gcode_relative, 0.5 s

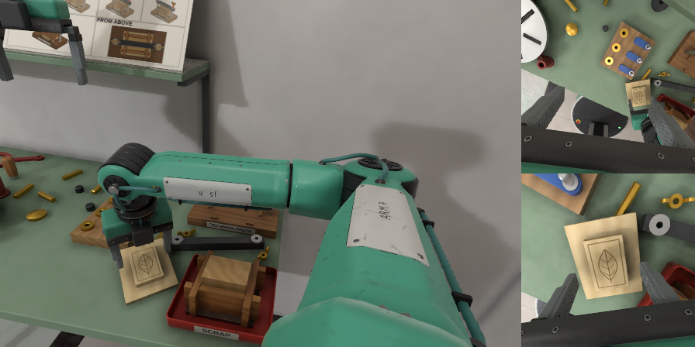R 540 -113 65, 11 3 -99, 36 -93 1, 80. L 683 47 374, 0 0 -100, 0 -100 0, 110. Camera 119 -240 503, 84 -19 -50, -17 -98 10

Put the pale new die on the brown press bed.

T1 G91 G1 X2.7 Y0.2 Z-16.9
